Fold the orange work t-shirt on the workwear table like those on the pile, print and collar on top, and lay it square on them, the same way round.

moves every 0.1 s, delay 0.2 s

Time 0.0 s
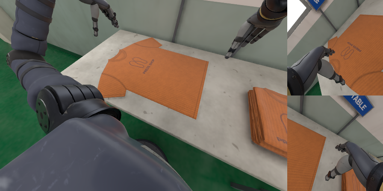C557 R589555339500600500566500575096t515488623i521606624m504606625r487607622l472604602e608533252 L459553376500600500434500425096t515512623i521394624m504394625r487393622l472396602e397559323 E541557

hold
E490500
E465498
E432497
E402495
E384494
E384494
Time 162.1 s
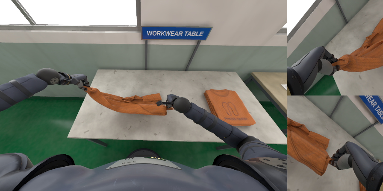C555 R544647331500600500507500600000t514536625i520551626m503552626r487547622l472549609e610611262 L409623351500600500478500402000t514465624i522451625m503451626r487453622l472410609e366563258 E500555

R514471508499506499500 L506478504500492500500
R513470508500506500500 L506477504500492500500
R513470508500506500500 L506477505500492500500e503495511
R514470509500506500500 L506477505500492500500
R514470510500506500500 L506477505500492500500
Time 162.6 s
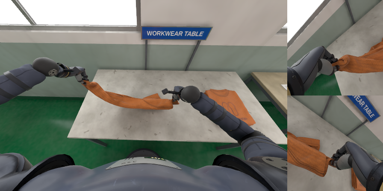C555 R552631335500600500518500598000t514536625i520550626m503552627r487547622l472549609e612607267 L412611353500600500492500400000t514465624i522451625m504451626r487453622l472410609e367562261 E500555

R513470510500506500500 L507477506500492501500
R513470510499506500500e501487517 L507477506500492501500
R513470510500506499500 L506478506500492500500
R513471511500506499500 L506478507499492500500
R512471511500506500500e504480517 L506478507500492500500
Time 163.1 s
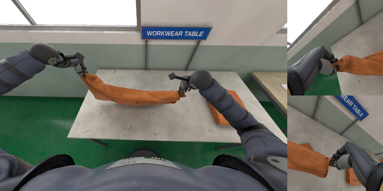C555 R559614340499600500529500596000t514536625i520550626m503552627r487547622l472549609e612602275 L416598356500600500508500400000t514465624i522451625m504451626r487453622l472410609e369560268 E500555

R513471511500506500500e510470516 L506478507500492500500
R513471511500507500500e511467515 L506479507500492500500
R512472512500507500500e510467514 L507479507500492501500
R511473512500506500500e509467512 L506479507500492501500
R511473513500506500500e507467511 L505479508500492500500
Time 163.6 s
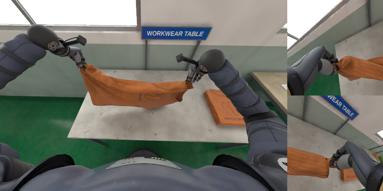C555 R566599346500600500540500592000t514536625i520550626m503552627r487547622l472549609e615589284 L419587360500600500523500403000t514465624i522451625m504451626r487453622l472410609e373559277 E500555

R511474513500506500500e506468509 L505480508500492500500
R510474512500506500500e505468508 L505481508500492500500
R510475512500506500500e502472508 L506482508500492500500
R510476512500506500500e499476508 L506483508500492500500
R508477513500505500500e499476507 L505483508500492501500
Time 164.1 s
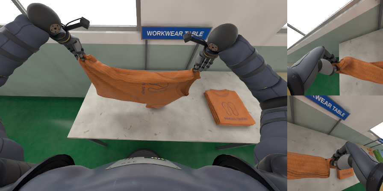C555 R572584353500600500551500586000t514536625i520550626m503552627r487547622l472549609e618571289 L422576365500600500538500407000t514465624i522451625m504451626r487453622l472410609e379555286 E500555

R508477513500505500500e499477506 L504483508500493501500
R508478512500505500500e496478507 L504484508500493500500
R507479512500505500500e497480505 L504484508500493500500
R507480512501505500500e497478505 L504485507500493500500
R507482512501505499500e497478504 L505486507500494500500e508499507
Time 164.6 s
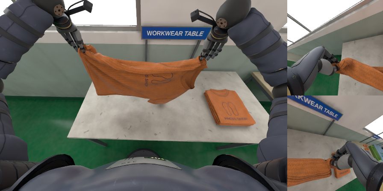C555 R577572360500600499559501580000t514536625i520550626m503552627r487547622l472549609e617559293 L425567369500600500551500414000t514465624i522451625m504451626r487453622l472410609e386551294 E500555

R507482511500505499500e495480505 L504487507500494500500e512491510
R505482511500504500500e495480504 L504487508500494501500
R505485511500504500500e495481503 L503489507500495501500
R505485510500504500500e495480502 L504489506500495500500e510489507
R505486509500504500500e495481501 L503490506500495500500e509488506
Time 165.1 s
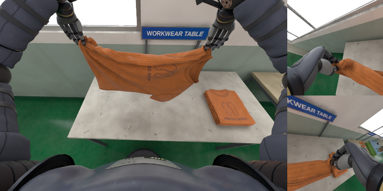C555 R580562367500600499566500575000t514536625i520550626m503552627r487547622l472549609e615547296 L427560373500600500561500420000t514465624i522451625m504451626r487453622l472410609e392546300 E500555

R504486509501504500500e495482501 L503490506500495500500e508487504
R504488508501503500500e494487502 L502491505500496500500e507489504
R503490507500502500500 L502492505500497500500e506490502
R502494504 L501495503500498500500
hold
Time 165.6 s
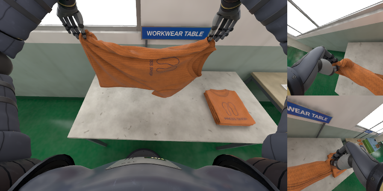C555 R583555372500600500572500570000t514536625i520550626m503552627r487547622l472549609e612538297 L429554377500600500567500426000t514465624i522451625m504451626r487453622l472410609e397540303 E500555

hold
hold
hold
hold
R500500500500501500500
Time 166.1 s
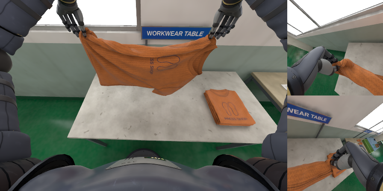C555 R583553373500600500572500569000t514536625i520550626m503552627r487547622l472549609e611537298 L429553378500600499569500427000t514465624i522451625m504451626r487453622l472410609e398538304 E500555

hold
hold
hold
R500499499
hold
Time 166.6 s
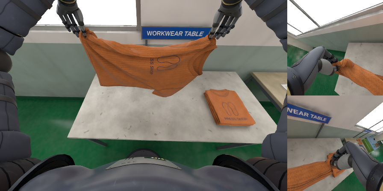C555 R583554373500600500573500569000t514536625i520550626m503552627r487547622l472549609e611537298 L429553378500600500569500427000t514465624i522451625m504451626r487453622l472410609e398538304 E500555

hold
hold
hold
hold
hold
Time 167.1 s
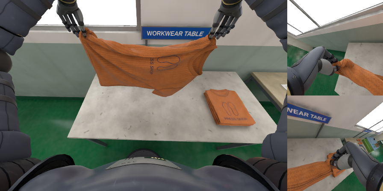C555 R583554373500600500573500569000t514536625i520550626m503552627r487547622l472549609e611537298 L429553378500600500569500427000t514465624i522451625m504451626r487453622l472410609e398538304 E500555

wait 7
R501499501500501500500 L499500500500499500500
R502499502500502500500 L498500501500498500500e500495499
R502500502500503500500 L498500503500497500500e501492499
R502500502500503500500 L497499503500497500500e501493499
R502500503500503499500 L498499503500497500500e502496500
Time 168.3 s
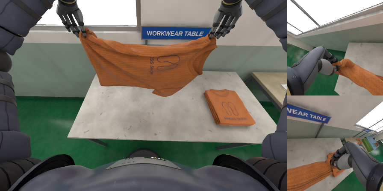C555 R584553374500600500574500568000t514536625i520550626m503552627r487547622l472549609e611537298 L429553378500600499570500428000t514465624i522451625m504451626r487453622l472410609e398538304 E500555

R503499503500504499500 L497499503501496500500
R503499503500504500500 L497500504501496500500
R503499503500504500500e497495501 L497500504500496500500
R504499504501504500500e497493501 L497500503500496500500
R504499503501504500500e498494500 L497499503500496500500
